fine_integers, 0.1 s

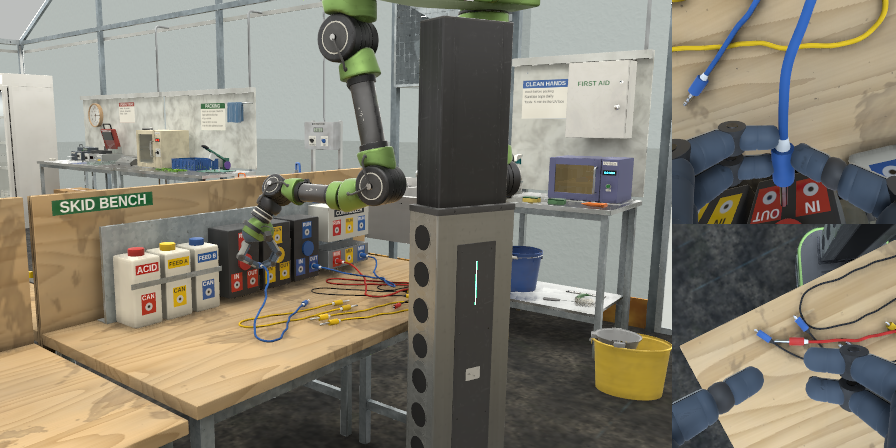R 263 -329 204, -26 0 -97, 0 100 0, 27, tips 0 -23 130, 12 22 130, -12 22 130. L 315 375 127, 5 -8 -100, 10 99 -8, 7, tips 0 13 127, 12 -11 130, -12 -13 131. Base. Camera -1368 1049 546, 87 -47 -16, -48 -88 0
26296,-32922,20382,9,-28835,-50,2737,0,-2268,12958,1151,2170,13050,-1152,2188,13044,31525,37533,12662,1574,30830,-1227,729,0,1256,12667,1152,-1107,12979,-1151,-1258,13054,0,0,0

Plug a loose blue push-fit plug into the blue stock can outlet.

26278,-32927,20370,10,-28834,-51,2721,0,-2254,12899,1152,2142,13037,-1151,2226,13017,29554,42598,10831,-1883,30605,-340,0,0,7,11911,1151,-22,12388,-1151,33,12361,-13,-2,-1
